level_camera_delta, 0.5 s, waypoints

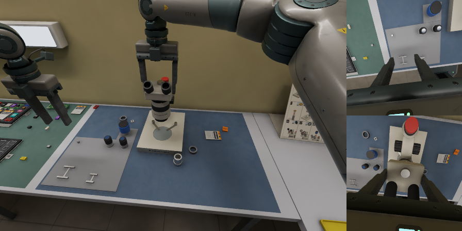R -50 304 500, -1 100 -3, 99 0 -11, 96. L -403 364 391, 0 100 0, 100 0 -9, 60. Base. Camera 579, 0 66 75, 100 0 0

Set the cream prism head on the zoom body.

R501505499500500500522 L500500500 B500500500
